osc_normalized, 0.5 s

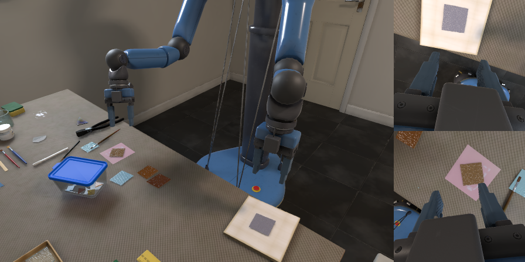R 660 -112 108, 30 30 -91, 71 -71 0, 57. L 577 439 136, 17 2 -98, 16 -99 0, 60. Camera 1071 669 602, -60 -59 -54, -68 73 -3

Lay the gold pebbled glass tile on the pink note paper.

[-0.111, -0.015, 0.121, 0.000, 0.000, 0.000, -0.22, 0.000, 0.000, 0.000, 0.000, 0.000, 0.000, -0.28]
